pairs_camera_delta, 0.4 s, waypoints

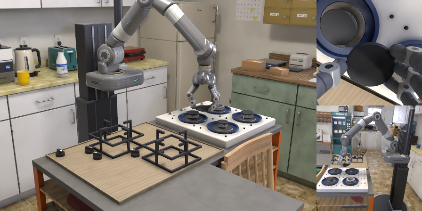R 223 1 1724, 1 96 29, 97 7 -25, 72, tips 0 -46 175, 30 39 177, 0 49 178, -30 39 178. Base. Camera 645, 0 -96 -30

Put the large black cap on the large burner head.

position x=+66 y=-49 z=+122 rotation rx=+0.4 ry=-0.1 rz=+0.2 grip=-15 thumb thumb_x=+0 thumb_y=+21 thumb_z=-4 index index_x=+0 index_y=-7 index_z=-1 middle middle_x=+0 middle_y=-18 middle_z=-2 ring ring_x=+0 ring_y=-9 ring_z=-1 | base forward=+0 left=+0 turn_left=+0.0
